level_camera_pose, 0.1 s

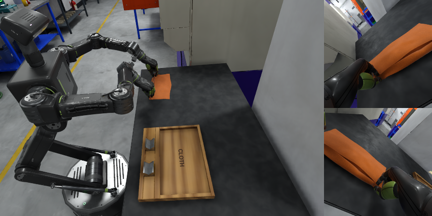R -133 695 917, 1 100 0, 100 -1 -4, 0, tips 17 47 122, 17 62 124, 7 44 68, -10 40 60, -21 40 54. L -118 693 1148, 2 100 -1, -100 2 4, 0, tips 15 -50 123, 15 -65 125, 7 -44 69, -10 -40 61, -21 -39 55. Base. Camera 709, -5 65 75, 100 8 0
R467674479501600500600499496000t500500500i500500500m500500500r500500500l500500500 L471673537502600499400502504000t500500500i500500500m500500500r500500500l500500500 B500500500

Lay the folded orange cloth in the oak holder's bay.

R467674479500600500600500496000t500512494i501486495m500500497r500500499l500500499 L470674537501600500400501504000t502486494i503518494m500500498r500500498l500499498
